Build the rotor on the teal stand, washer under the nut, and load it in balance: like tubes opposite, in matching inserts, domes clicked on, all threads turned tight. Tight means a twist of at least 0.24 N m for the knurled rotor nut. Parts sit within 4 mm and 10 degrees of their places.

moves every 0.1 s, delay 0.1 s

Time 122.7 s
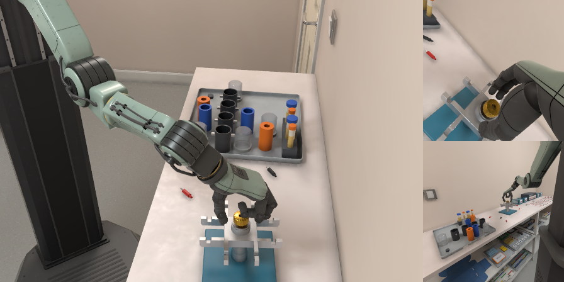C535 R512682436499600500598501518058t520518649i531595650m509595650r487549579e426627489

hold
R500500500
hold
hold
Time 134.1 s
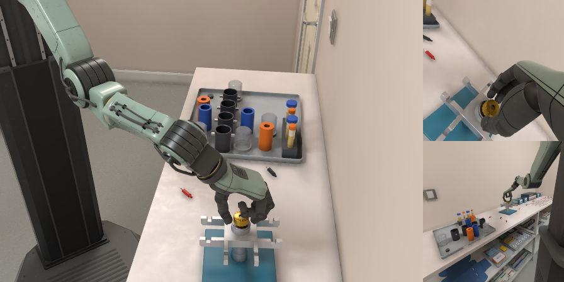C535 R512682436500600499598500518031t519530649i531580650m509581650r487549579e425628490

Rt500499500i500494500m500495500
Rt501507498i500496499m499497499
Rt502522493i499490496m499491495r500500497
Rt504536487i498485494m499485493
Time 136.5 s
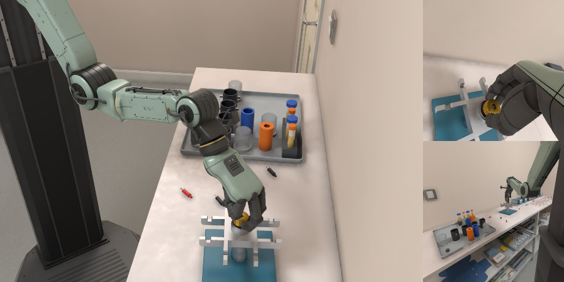C535 R512682436500600499566500425022t514535648i532574649m508579649r487551567e422641508

hold
hold
R500500500
Rt508520494i497490497m500489496
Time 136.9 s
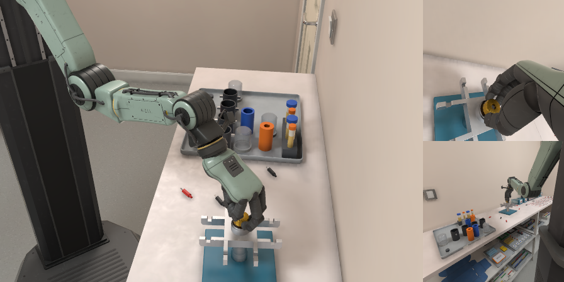C535 R512682436500600499570499429023t516535648i532575649m507578649r487551567e421641508

Rt501502500i500499500m500499500
Rt500499500i500501500m500501500
hold
Rt501500500i500501500
Ri500501500m500501500
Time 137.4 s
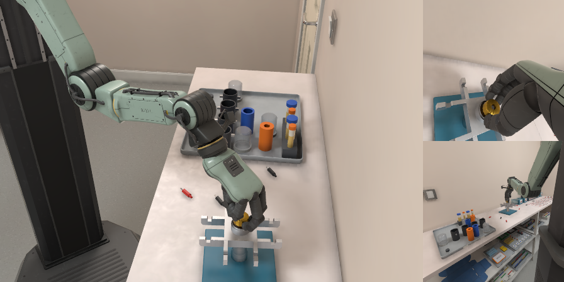C535 R512682436500600499570499429028t516532648i532577650m507580650r487551567e421641508

Rt501497500i500504500m500504500
Rt502492500i499510500m500509500r500498505
Rt503491500i499510500r500497508
Rt502495500i499506500r500497508
Rm501500500r500499507
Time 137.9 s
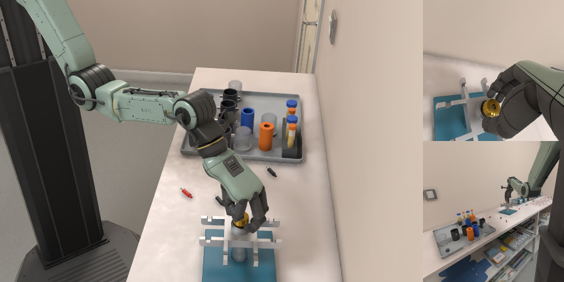C535 R512682436500600499570499429045t518524648i531587650m508589650r487548574e421641508

Rt501501500
Rr500501503
hold
hold
R499488503t500496500i500504500m500504500
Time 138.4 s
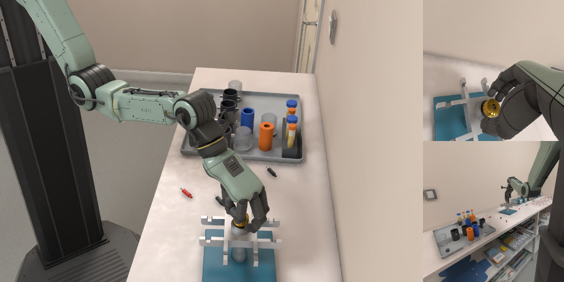C535 R512682436500600499570499429044t519525648i531588650m508588650r487549580e421641508

R499477508500501500500t500493500i500507500m500507500
R499474521500502500500t500492500i500508500m500508500
R498479536500503500500
R497490547501504500500
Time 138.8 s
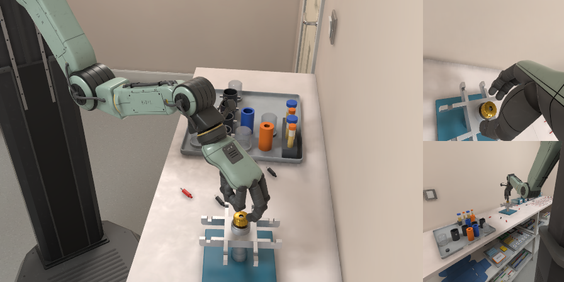C535 R511675440501600499569499427057t519519648i531594650m509595650r487549580e421642510

R497501553501504501500
R497507555500504501500
R496510554500505501500
R496511554501505501500
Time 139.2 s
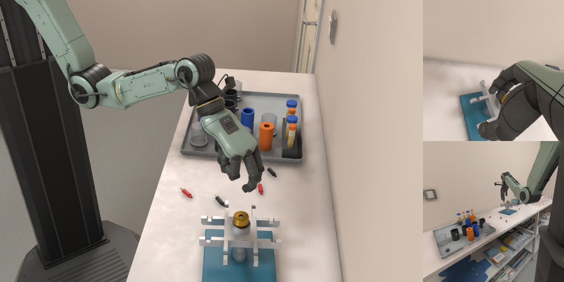C535 R510674465500600499563499423061t519516648i531596650m509597650r487549580e415649525

R497511554501504500500
R496511554501504500500
R496511554501504500500
R497510553501504501500
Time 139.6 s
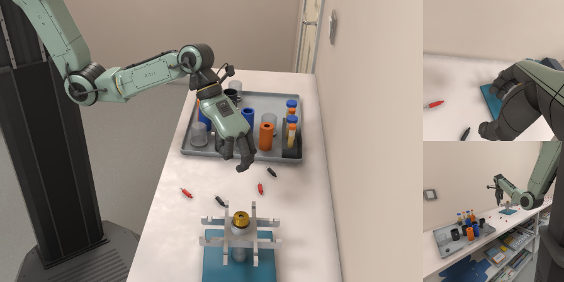C535 R509679489501600499558499418061t519516648i531596650m509597650r487549580e409653535

R497510553501504501500
R497511553501504500500
R496511554501505500500
R496510553501505501500
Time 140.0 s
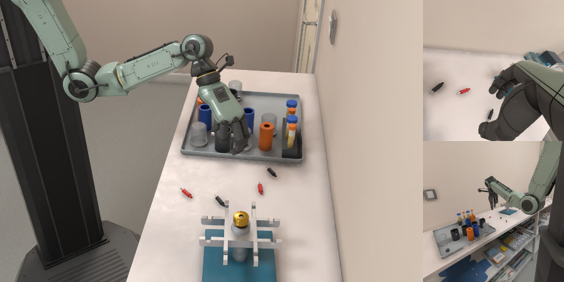C535 R507683513501600499552499415061t519516648i531596650m509597650r487549580e406654543

R496510552501504501500
R497510552501504500500
R497510549501504500500
R497508539501503501500
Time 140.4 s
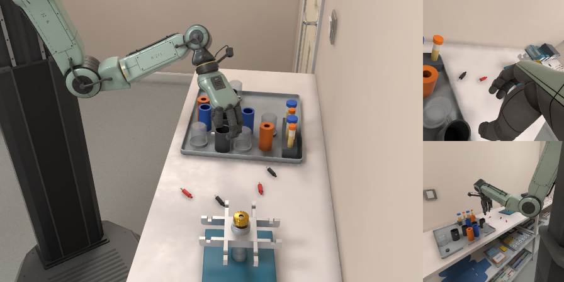C535 R506687536501600500546499411061t519516648i531596650m509597650r487549580e406654549

R498505528
R499502514501501500500
hold
hold
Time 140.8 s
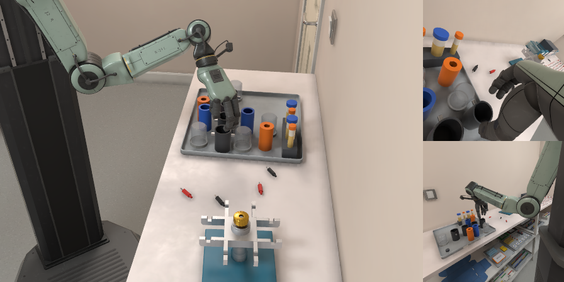C535 R505689546500600500543500410061t519516648i531596650m509597650r487549580e407654552

R500508499500499501500
R500517500
R500521500
R500519500
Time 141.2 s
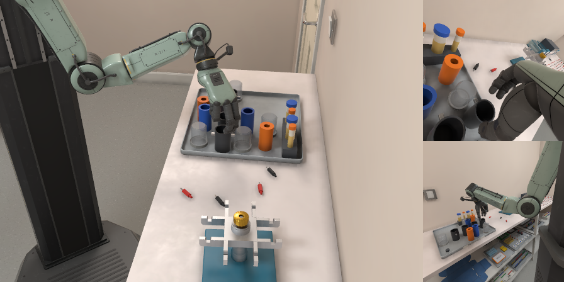C535 R505694546499600500544500410061t519516648i531596650m509597650r487549580e406654551

R500511500
hold
hold
hold
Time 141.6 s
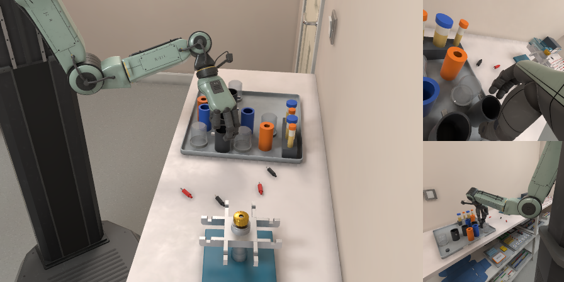C535 R505698546500600500544500410061t519516648i531596650m509597650r487549580e406654551

hold
Rt500505500i500497500m500497500
Rt500507500i500495500m500495500
Rm500495500
Rt500504500i500495500m500495500
Rt500503500i500496500m500495500
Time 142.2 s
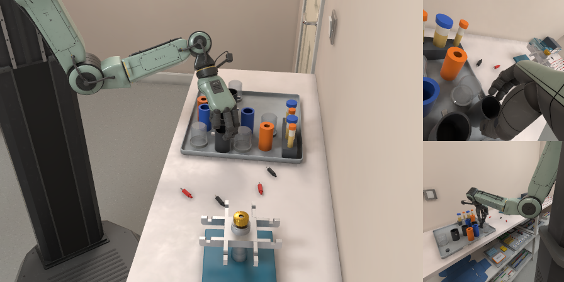C535 R505698546500600500544500410051t519522648i531592650m509592650r487549580e406654551

Rt500503500i500496500m500495500
Rt500498500i500496500m499500500
Rt501505499i499498500m500498499r500500499
Rt501513498i499496499m500495498r500500496
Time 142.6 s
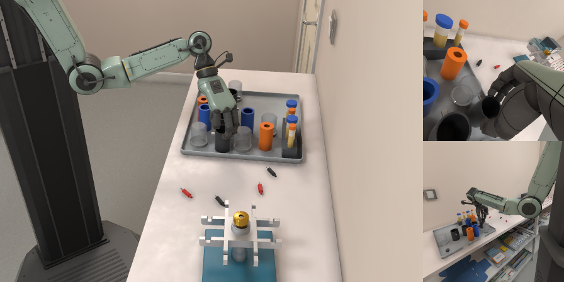C535 R505698546500600500544500410047t519522649i531588650m508589650r487549580e406654551

Rt502519497i499494499m500492498
R500494500t501517497r500500496
R500482499t501517497i499491499m500491498r500500497
R500469495r500500497
